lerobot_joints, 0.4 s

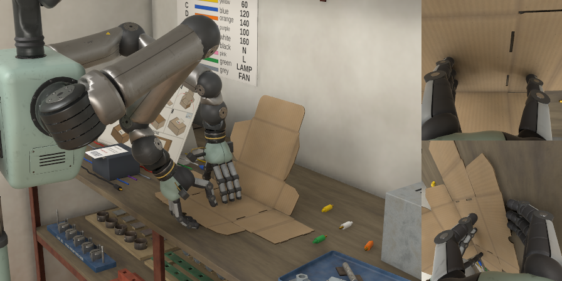R joints 115 -7 -131 133 -70 -32 54, 438 -75 886, 60 -8 -80, -79 10 -60, 53, tips 0 -36 145, 23 35 147, 0 35 147, -23 37 146. L joints 102 16 -119 86 -64 10 71, 577 90 868, 5 -1 -100, -2 100 -1, 126, tips 0 76 145, 23 -74 147, 0 -74 146, -23 -74 146. Torso joints 713. Base. Camera -308 -1550 1591, 44 85 -30, 88 -47 -1
{"right_j1.pos": 115.1, "right_j2.pos": -6.9, "right_j3.pos": -131.4, "right_j4.pos": 132.8, "right_j5.pos": -69.9, "right_j6.pos": -31.8, "right_j7.pos": 54.4, "right_grip.pos": 42, "right_thumb_x.pos": 0.0, "right_thumb_y.pos": -36.1, "right_thumb_z.pos": 144.8, "right_index_x.pos": 23.0, "right_index_y.pos": 35.3, "right_index_z.pos": 146.6, "right_middle_x.pos": 0.0, "right_middle_y.pos": 34.5, "right_middle_z.pos": 147.2, "right_ring_x.pos": -23.0, "right_ring_y.pos": 37.0, "right_ring_z.pos": 145.7, "left_j1.pos": 101.9, "left_j2.pos": 16.5, "left_j3.pos": -118.9, "left_j4.pos": 86.4, "left_j5.pos": -63.6, "left_j6.pos": 10.3, "left_j7.pos": 71.4, "left_grip.pos": 100, "left_thumb_x.pos": 0.0, "left_thumb_y.pos": 75.7, "left_thumb_z.pos": 144.9, "left_index_x.pos": 23.0, "left_index_y.pos": -74.0, "left_index_z.pos": 146.9, "left_middle_x.pos": 0.0, "left_middle_y.pos": -74.2, "left_middle_z.pos": 146.5, "left_ring_x.pos": -23.0, "left_ring_y.pos": -74.3, "left_ring_z.pos": 146.5, "t1.pos": 713.0, "forward.pos": 0.0, "left.pos": 0.0, "turn_left.pos": 0.0}

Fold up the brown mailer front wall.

{"right_j1.pos": 115.4, "right_j2.pos": -6.4, "right_j3.pos": -131.4, "right_j4.pos": 131.6, "right_j5.pos": -69.8, "right_j6.pos": -31.4, "right_j7.pos": 53.7, "right_grip.pos": 43, "right_thumb_x.pos": 0.0, "right_thumb_y.pos": -35.8, "right_thumb_z.pos": 144.8, "right_index_x.pos": 23.0, "right_index_y.pos": 35.1, "right_index_z.pos": 146.9, "right_middle_x.pos": 0.0, "right_middle_y.pos": 35.6, "right_middle_z.pos": 146.3, "right_ring_x.pos": -23.0, "right_ring_y.pos": 33.6, "right_ring_z.pos": 147.8, "left_j1.pos": 100.9, "left_j2.pos": 15.4, "left_j3.pos": -119.9, "left_j4.pos": 86.2, "left_j5.pos": -63.5, "left_j6.pos": 9.5, "left_j7.pos": 70.9, "left_grip.pos": 93, "left_thumb_x.pos": 0.0, "left_thumb_y.pos": 64.7, "left_thumb_z.pos": 149.9, "left_index_x.pos": 23.0, "left_index_y.pos": -53.0, "left_index_z.pos": 151.9, "left_middle_x.pos": 0.0, "left_middle_y.pos": -73.7, "left_middle_z.pos": 146.7, "left_ring_x.pos": -23.0, "left_ring_y.pos": -74.4, "left_ring_z.pos": 146.9, "t1.pos": 711.5, "forward.pos": 0.2, "left.pos": 0.1, "turn_left.pos": 0.0}
